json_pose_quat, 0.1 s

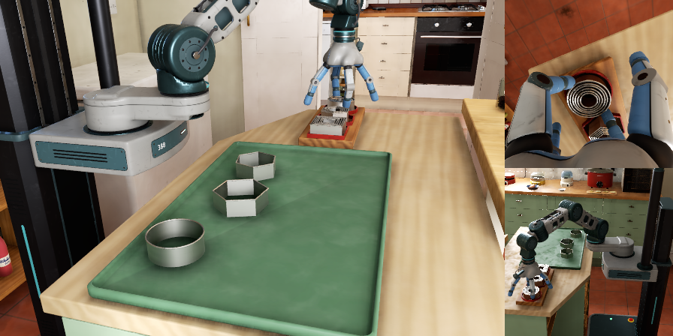R 519 419 59, 0 -1 -100, 41 -91 1, 72, tips 0 -45 157, 98 0 156, 0 46 158, -97 0 156. Base. Camera 673 -891 383, -29 88 -38, 95 30 -3
{"arm": {"position": [0.519, 0.419, 0.059], "rotation": [0.004, 0.978, 0.208, 0.000], "gripper": 0.072, "thumb": [0.000, -0.045, 0.157], "index": [0.098, 0.000, 0.156], "middle": [0.000, 0.046, 0.158], "ring": [-0.097, 0.000, 0.156]}, "base": [0.000, 0.000, 0.000]}

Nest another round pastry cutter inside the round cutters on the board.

{"arm": {"position": [0.520, 0.418, 0.057], "rotation": [0.003, 0.978, 0.208, 0.000], "gripper": 0.058, "thumb": [0.000, -0.037, 0.156], "middle": [0.000, 0.032, 0.155]}}
